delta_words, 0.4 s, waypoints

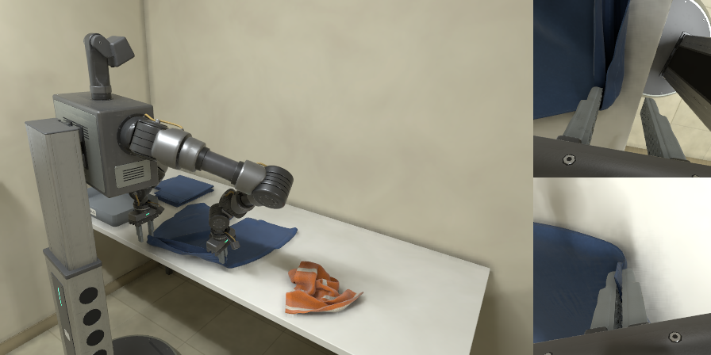R -135 810 1230, 3 97 23, -55 21 -81, 3. L -465 806 1372, 3 100 -2, -56 0 -83, 42. Base. Camera 850, 1 36 93, 100 -4 0

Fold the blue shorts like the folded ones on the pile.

R right 0 close 3 L right 3 up 25 away 6 tipright 1 open 3 B500500500
